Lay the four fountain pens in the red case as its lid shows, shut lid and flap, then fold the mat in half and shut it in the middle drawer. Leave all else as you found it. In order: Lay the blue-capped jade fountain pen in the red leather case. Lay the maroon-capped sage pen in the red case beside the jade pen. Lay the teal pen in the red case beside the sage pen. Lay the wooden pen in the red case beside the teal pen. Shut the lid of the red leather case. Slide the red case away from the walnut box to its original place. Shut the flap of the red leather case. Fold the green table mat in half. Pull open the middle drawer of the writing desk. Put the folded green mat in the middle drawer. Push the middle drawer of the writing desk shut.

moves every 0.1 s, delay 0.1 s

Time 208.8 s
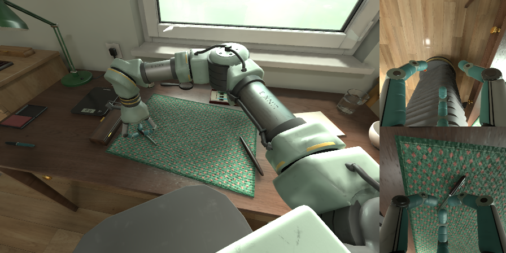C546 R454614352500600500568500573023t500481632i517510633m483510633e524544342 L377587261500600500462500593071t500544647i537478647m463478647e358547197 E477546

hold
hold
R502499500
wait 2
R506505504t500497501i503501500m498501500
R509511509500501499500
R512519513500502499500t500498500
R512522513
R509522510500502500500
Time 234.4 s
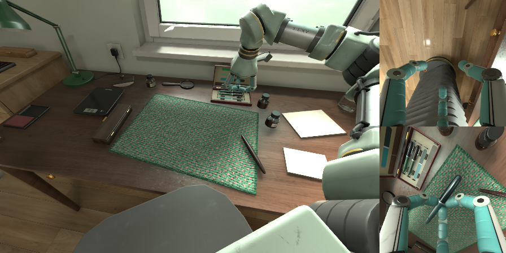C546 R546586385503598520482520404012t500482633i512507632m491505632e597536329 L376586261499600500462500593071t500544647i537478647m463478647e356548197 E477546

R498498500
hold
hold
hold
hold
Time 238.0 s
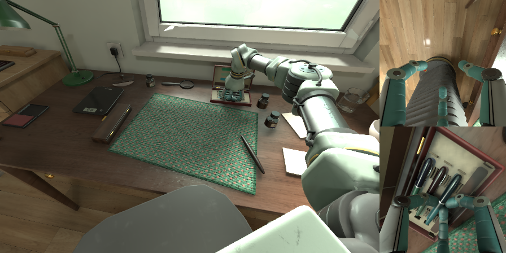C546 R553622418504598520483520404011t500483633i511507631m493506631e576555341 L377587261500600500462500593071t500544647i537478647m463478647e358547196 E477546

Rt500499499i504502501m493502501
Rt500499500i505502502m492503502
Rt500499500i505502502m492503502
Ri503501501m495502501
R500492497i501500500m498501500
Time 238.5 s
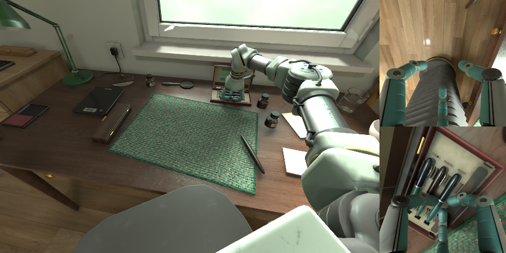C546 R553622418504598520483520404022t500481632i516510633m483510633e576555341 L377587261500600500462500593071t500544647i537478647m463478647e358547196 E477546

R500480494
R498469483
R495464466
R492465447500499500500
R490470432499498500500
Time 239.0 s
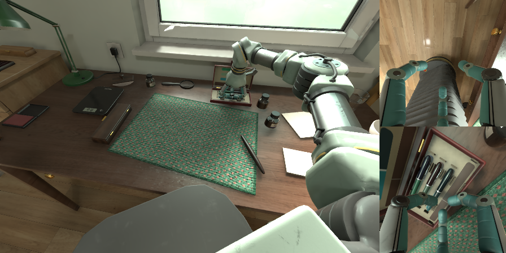C546 R552612410504598520483520404023t500481632i517510633m483510633e585549338 L377587261500600500462500593071t500544647i537478647m463478647e358547196 E477546

R491476423498491499500
R494482419497480497500
R499488423495468495500
R503493431494459493500
R507496441493453493500
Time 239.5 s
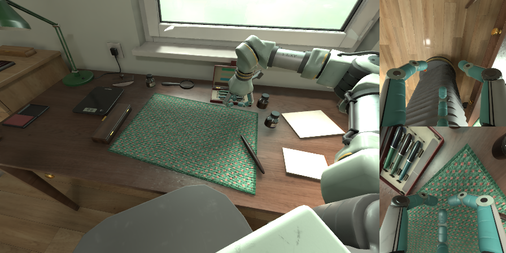C546 R549606382503598518511517402023t500481632i517510633m483510633e603545327 L377587261500600500462500593071t500544647i537478647m463478647e358547196 E477546

R508498447493451493500
R509499451493450494500
R509500452493450495500
R509500452493450495500
R509501453493450496500
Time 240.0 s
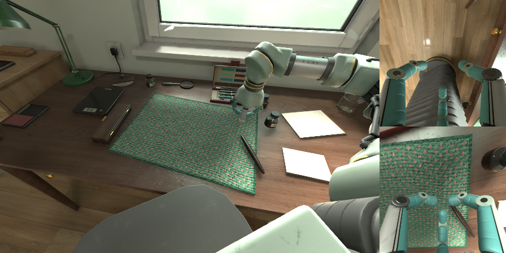C546 R552605362502599511571506429023t500481632i517510633m483510633e612544319 L377587261500600500462500593071t500544647i537478647m463478647e358547197 E477546

R508503453494450496500
R506505454494450497500e515500484
R504509455494449498500
R501512456494449499500
R499514460494454499500
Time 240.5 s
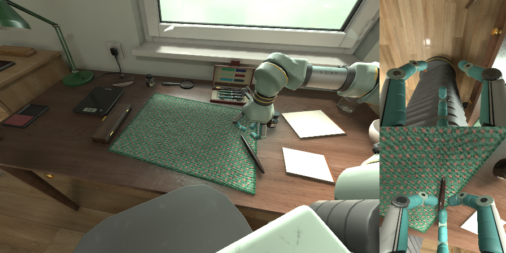C546 R554608344501600504599499490023t500481632i517510633m483510633e618545313 L377587261500600500462500593071t500544647i537478647m463478647e358547197 E477546

R498513467495461500500
R498510476497472500500
R499507485498482500500
hold
hold
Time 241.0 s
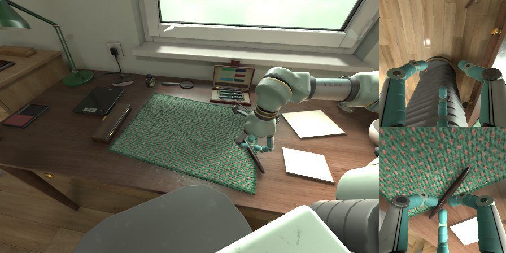C546 R553612335501600500596499528023t500481632i517510633m483510633e619546312 L377586261500600500462500593071t500544647i537478647m463478647e358547197 E477546

hold
R500499499
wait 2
R505505500500502501500t500493500i506503500m495503500
R510512501500505501500
R514519501500507501500t500495500
R515523501500507501500
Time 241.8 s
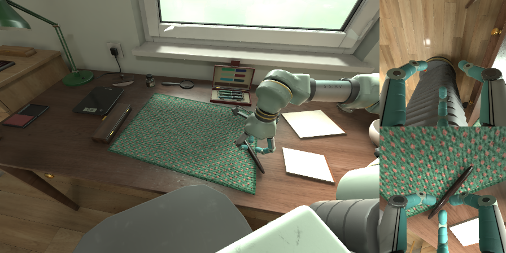C546 R555615335500600500596500526033t500475633i521512633m479512633e621548310 L377587261500600500462500593071t500544647i537478647m463478647e358547197 E477546

R511522501
R507520500500503500500
R503513500
hold
hold
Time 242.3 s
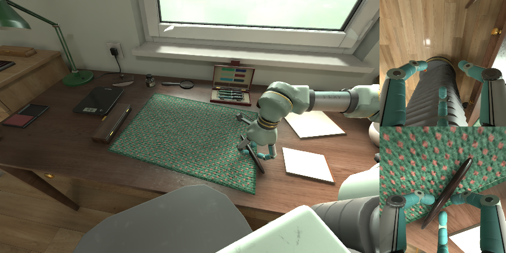C546 R558623335500600499598500521035t500474633i522513633m478513633e622550308 L377586261500600500462500593071t500544647i537478647m463478647e358547197 E477546

hold
hold
Rt500506500i495498500m504497500
hold
Rt500505500i495498500m504497500
Rt500499500i495497500m505498500
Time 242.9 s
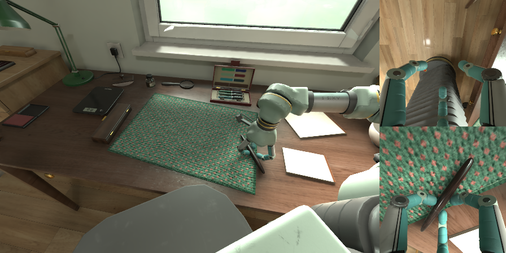C546 R558623335500600499598500521026t500479633i518511633m481510633e622550308 L377587261500600500462500593071t500544647i537478647m463478647e358547197 E477546

Rt500499499i499498499m502499499
Rt500502498i497497497m503498497
Rt500504498i497497497m503498497
Rt500504498i497498498m502498498
R500492500501501500500t500505498i497498499m502497499
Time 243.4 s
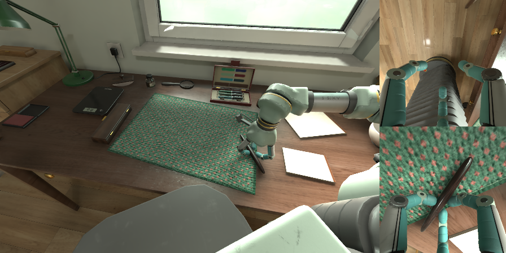C546 R558623335500600500598500521022t500479632i515509631m485509631e622550308 L377586261500600500462500593071t500544647i537478647m463478647e358547197 E477546

R500480501501503500500i497497499
R499467508501512501500
R497457517500524501500m502497499
R495458528500537501500e490485512
R493465537500545500500e484482519
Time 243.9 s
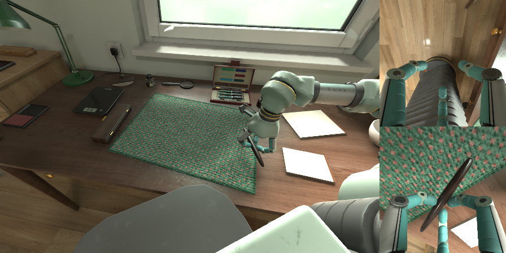C546 R557612340499600500600501501021t500479632i514509632m485509631e621548309 L377586261500600500462500593071t500544647i537478647m463478647e357547197 E477546

R492476544501549500500
R492485549501550500500
R491491552501550501500t500505497i499496498m501496499
R491495553501550501500
R491498554501550502500
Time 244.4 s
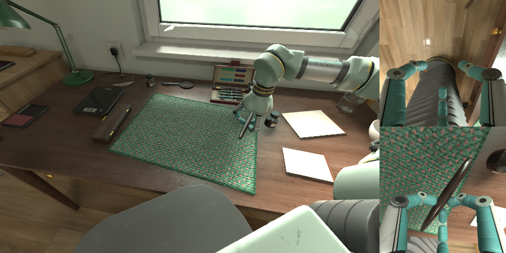C546 R554606358499600501579501438021t500479632i514509632m485509632e613543318 L377587261500600500462500593071t500544647i537478647m463478647e358547197 E477546

R491498554501550502500
R491499555501551502500
R491499556501551501500
R491501559501549501500
R493503564501546501500i500496499m501496499
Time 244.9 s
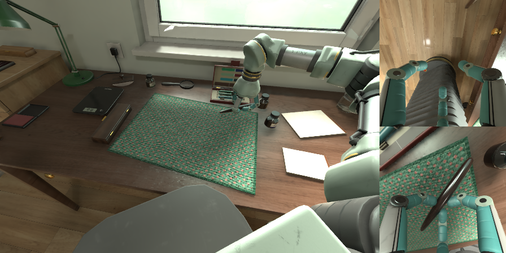C546 R551606381499600502522503402021t500479632i514509631m485509632e601543329 L377587261500600500462500593071t500544647i537478647m463478647e358547196 E477546

R497506567501538502500
R501509567501528501500
R504511559502518501500
R506511548
R506508534
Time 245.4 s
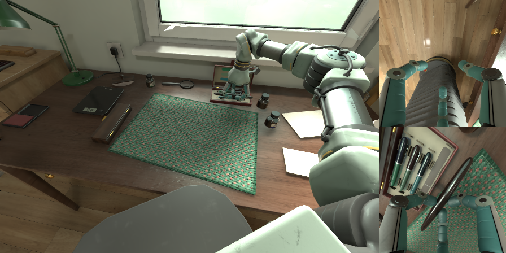C546 R551610405498600503483503401021t500479632i515509632m485508632e582546339 L377587261500600500462500593071t500544647i537478647m463478647e358547196 E477546

R505504521
hold
hold
R500499500
hold
hold
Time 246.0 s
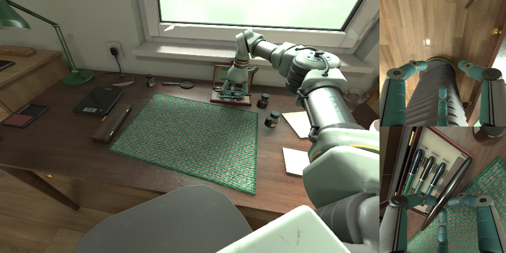C546 R552611411498600504483504402021t500479632i515509632m485508632e576548341 L377587261500600500462500593071t500544647i537478647m463478647e358547196 E477546

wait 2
R501509499500500498500
R501518499499501497500
R501525499
R501524499
R501516499
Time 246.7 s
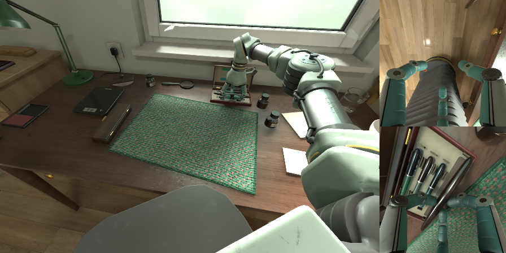C546 R552617411501600504482504402021t500479632i515509632m485508632e574551342 L377587261500600500462500593071t500544647i537478647m463478647e358547196 E477546

hold
R501502499
hold
hold
hold
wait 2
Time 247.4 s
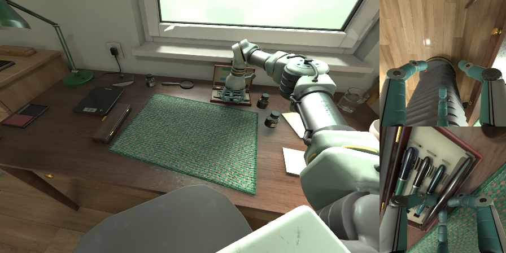C546 R552620411501600504482504402021t500479632i515509632m485508632e573553342 L377587261500600500462500593071t500544647i537478647m463478647e358547196 E477546

R501499498
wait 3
Rt500503499i500498500m500498500
Rt500501500i499500500m501500500
Rt500498500i501501500m499501500
Rt500497499i503501500m497501500
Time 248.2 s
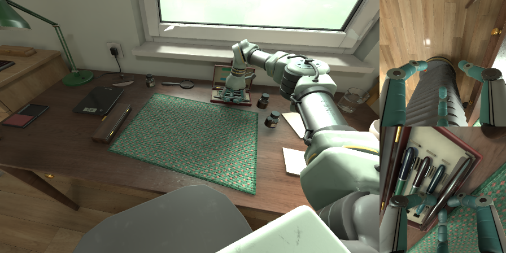C546 R552620411501600504482504402021t500478633i515509632m485509632e574553342 L377587261500600500462500593071t500544647i537478647m463478647e358547196 E477546

Rt500497499i504501500m496501500
Rt500499500i503501500m497501500
hold
Rm499501500
R500493498
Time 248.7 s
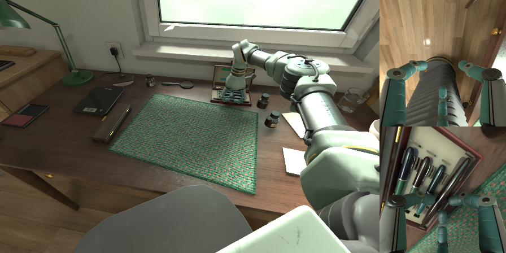C546 R552620411501600504482504402028t500476633i518510632m482510631e574553342 L377587261500600500462500593071t500544647i537478647m463478647e358547196 E477546

R501482498
R508470501504504503500i501501501m498501501
R519461505510509508500t500501500i502501501
R533460510516516515500
R545462514521522522500m499501500
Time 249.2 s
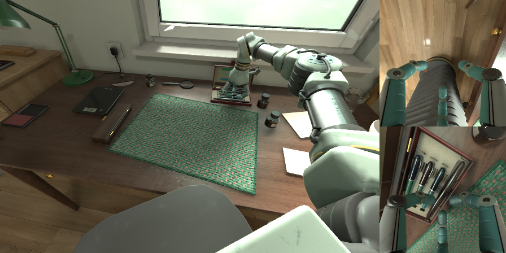C546 R556610413495599511475510404030t500476633i520511632m480511632e583548339 L377587261500600500462500593071t500544647i537478647m463478647e358547196 E477546

R553466517523525528500
R556468519524526531500
R555472523522525532500
R550478527521522531500
R540488531518516525500
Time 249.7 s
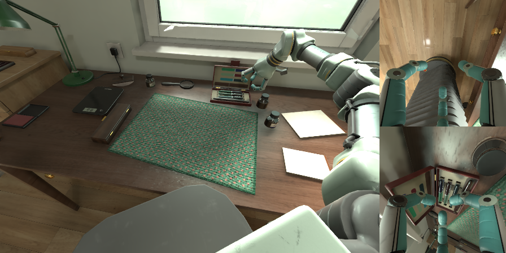C546 R575598422468583546439519423030t500477633i520511632m480512632e605553325 L377586261500600500462500593071t500544647i537478647m463478647e357547196 E477546

R526499534514510517500
R514508532510506509500
R505512529507503504500
R502512521505502502500
R501507513
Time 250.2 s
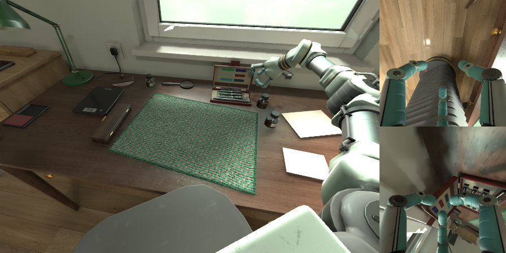C546 R582600435461570560429519432030t500477633i520511632m480512632e600559329 L377587261500600500462500593071t500544647i537478647m463478647e358547196 E477546

R501503506
hold
R500499500
hold
hold
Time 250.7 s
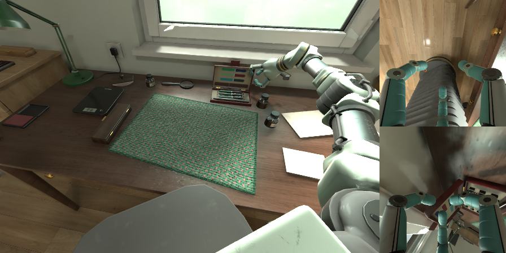C546 R582602437461569561429519433030t500477633i520511632m480512632e598560330 L377586261500600500462500593071t500544647i537478647m463478647e358547196 E477546

hold
hold
hold
R499498498
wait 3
Rt500504500i498499501m502499501
hold
hold
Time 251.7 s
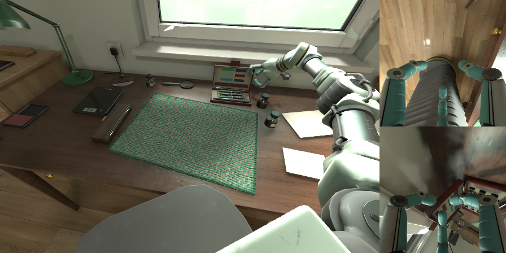C546 R582601436461569561429519433027t500480633i519511633m481511633e598560330 L377586261500600500462500593071t500544647i537478647m463478647e358547196 E477546

Ri498499501m502499501
Ri498499501m502499501
hold
Rt500499501i499499501m502499501
hold
Ri500500501
Ri500500501m500500501
hold
Ri501501501m499501501
Ri501501501m499501501
Ri501501501m499501501
R498498499t500499504i504502505m496502505
R494498500
R488498502i504502505m496502505
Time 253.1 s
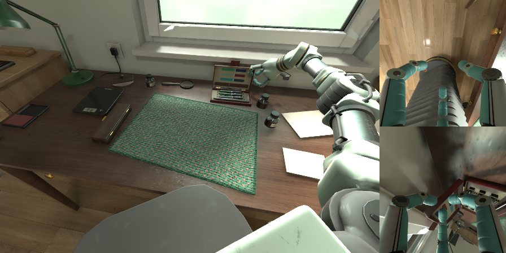C546 R582601437461569561429519433028t500479636i520511639m481511639e598560330 L377586261500600500462500593071t500544647i537478647m463478647e358547196 E477546

R484498503t500499501i504503504m496502504
R483499503i505503504m495503504
R486499501t500501498i505503504m495503504
R491498499t500499500
R494493490501499499500t500492507
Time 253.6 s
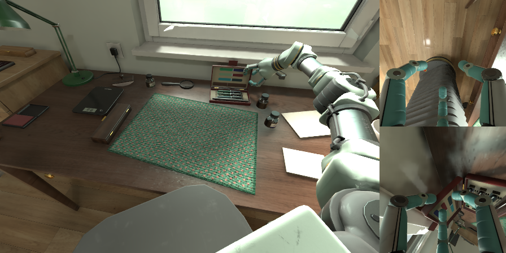C546 R577602438461569561429519433040t500477637i527516646m474515645e596560331 L377586261500600500462500593071t500544647i537478647m463478647e357547196 E477546

R495487480502498496500t500495508
R495485468504495488500t500500506
R494486460507491479500t500501505
R489492456509486467500t500497505
R483498455510484459500t500492504
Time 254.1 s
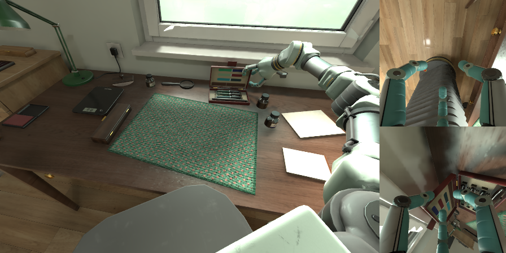C546 R575598429468571562436532430045t500472648i528516647m473516646e609556322 L377586261500600500462500593071t500544647i537478647m463478647e357547196 E477546

R475506459509485454500t500490501e511487491
R470510464507488454500t500493497
R466514469505493459500t500494495
R465516472503497467500t500498495
R469519474502500478500t500506495
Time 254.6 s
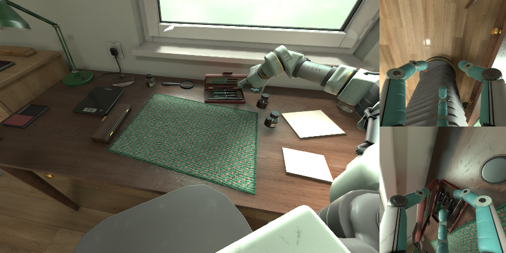C546 R567602415501575566477564427054t500459647i528516647m473516646e610553322 L377587261500600500462500593071t500544647i537478647m463478647e357547197 E477546

R475521475502501488500t500515495
R483524476t500514496
R488526477t500509498
R492526479499500499500t500506498
R494523480498499500500t500506497
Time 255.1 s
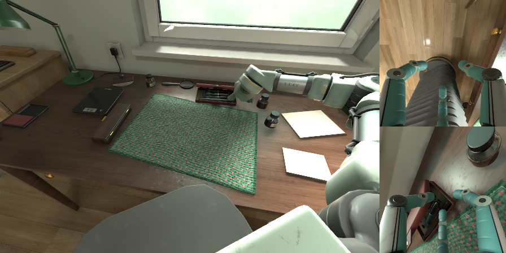C546 R559611405512573568487569429044t500474641i528516647m473516646e607556324 L377587261500600500462500593071t500544647i537478647m463478647e358547196 E477546

R496515480495499500500t500507496
R497507480493500501500t500507496
R498501484493500501500t500506497
R499499489t500504498
hold
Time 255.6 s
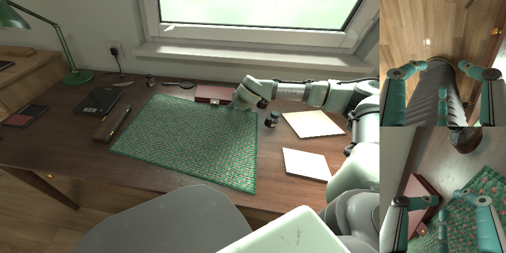C546 R557616398511577563486564424037t500484636i528516647m473516646e608556323 L377587261500600500462500593071t500544647i537478647m463478647e358547197 E477546

R500499497
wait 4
R501499500
hold
hold
hold
